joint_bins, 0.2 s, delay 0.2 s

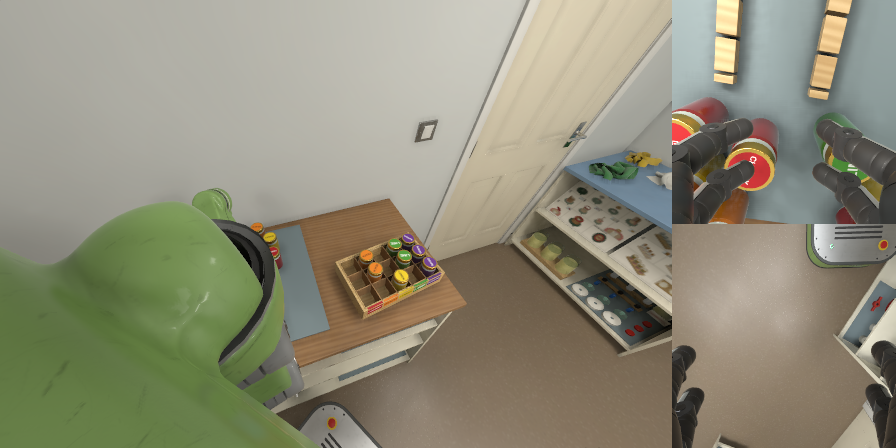R joints 30 -36 90 64 105 165 -15, 379 -370 1065, 0 0 -100, 0 100 0, 126, tips 18 -74 147, 18 74 147, -18 74 147, -18 -74 147. L joints 71 -1 46 67 120 149 26, 228 611 985, 1 -1 -100, -92 38 -1, 46, tips 19 31 147, 18 -31 147, -18 -31 147, -18 31 146. Torso joints 824. Base. Head 42 47. Camera 91 54 1670, 51 46 -73, 67 -74 0

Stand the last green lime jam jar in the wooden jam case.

128 128 128 128 128 128 128 255 128 128 128 128 128 128 128 128 128 128 128 128 136 138 122 122 133 122 125 95 128 128 128 128 128 128 128 128 128 128 128 128 128 128 128 128 128 128
